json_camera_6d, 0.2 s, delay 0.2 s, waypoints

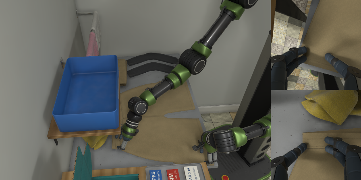R -82 261 1155, -43 61 67, -5 -75 65, 40, tips 0 -29 145, 12 28 146, -12 28 146. L 328 312 1086, 3 73 69, -30 -65 70, 40, tips 0 29 145, 12 -28 146, -12 -28 146. Base. Camera 1001, -3 -73 -68
{"right": {"position": [-0.082, 0.261, 1.155], "rotation": [-0.901, -0.251, -0.353, -0.046, -0.754, 0.655], "gripper": 0.040, "thumb": [0.000, -0.029, 0.145], "index": [0.012, 0.028, 0.146], "middle": [-0.012, 0.028, 0.146]}, "left": {"position": [0.328, 0.312, 1.086], "rotation": [-0.953, 0.228, -0.199, -0.301, -0.650, 0.698], "gripper": 0.040, "thumb": [0.000, 0.029, 0.145], "index": [0.012, -0.028, 0.146], "middle": [-0.012, -0.028, 0.146]}, "base": [0.000, 0.000, 0.000]}

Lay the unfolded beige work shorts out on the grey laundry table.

{"right": {"position": [-0.082, 0.263, 1.156], "rotation": [-0.902, -0.251, -0.352, -0.046, -0.754, 0.655], "gripper": 0.040, "thumb": [0.000, -0.029, 0.145], "index": [0.012, 0.028, 0.147], "middle": [-0.012, 0.028, 0.147]}, "left": {"position": [0.329, 0.314, 1.087], "rotation": [-0.956, 0.217, -0.196, -0.291, -0.645, 0.706], "gripper": 0.040, "thumb": [0.000, 0.029, 0.145], "index": [0.012, -0.028, 0.146], "middle": [-0.012, -0.028, 0.146]}, "base": [0.000, 0.000, 0.001]}
